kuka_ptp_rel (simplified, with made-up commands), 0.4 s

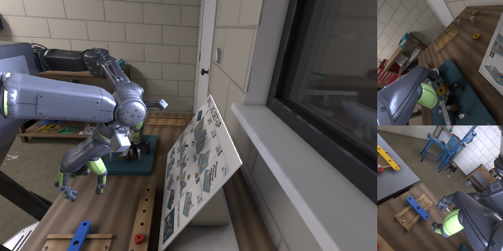R joints 109 42 -122 77 -63 111 14, 440 -342 124, -1 0 -100, -97 -26 1, 37, tips 15 21 125, 24 73 125, 7 73 125, -10 40 66, -21 39 59. L joints 95 -15 -107 49 90 -114 147, 500 -20 96, -9 0 -100, 0 -100 0, 23, tips 15 -28 124, 23 -65 125, 6 -66 125, -10 -43 56, -22 -42 51. Torso joints 422. Base. Camera 638 -717 478, 7 90 -43, 100 -5 6

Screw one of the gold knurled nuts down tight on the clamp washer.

R: GRIP(37.1)
L: PTP_REL {A1 -0.64, A2 0.05, A3 0.72, A4 0.02, A5 -1.13, A6 -0.23, A7 -0.11}
L: GRIP(7.9)
